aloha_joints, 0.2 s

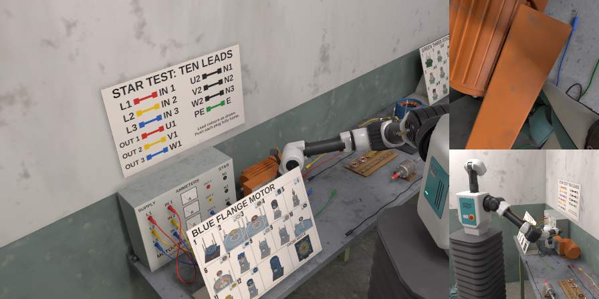R joints -8 57 83 -117 56 -33, 430 -447 52, 81 28 -51, -42 -31 -85, 0, tips 14 37 106, 18 55 109, 7 46 62, -10 43 55, -22 42 51. Torso joints 448. Base. Camera 463 697 1004, 5 -85 -52, -100 0 -9
[-0.137, 0.999, 1.452, -2.038, 0.972, -0.574, 0.00, 0.014, 0.037, 0.106, 0.018, 0.055, 0.109, 0.007, 0.046, 0.062, -0.010, 0.043, 0.055, -0.022, 0.042, 0.051, 0.448, 0.000, 0.000, 0.000]

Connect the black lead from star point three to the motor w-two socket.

[-0.160, 1.013, 1.481, -2.043, 0.955, -0.549, 0.00, 0.021, 0.057, 0.093, 0.024, 0.035, 0.094, 0.007, 0.046, 0.063, -0.010, 0.044, 0.055, -0.022, 0.042, 0.051, 0.448, 0.000, 0.000, 0.000]
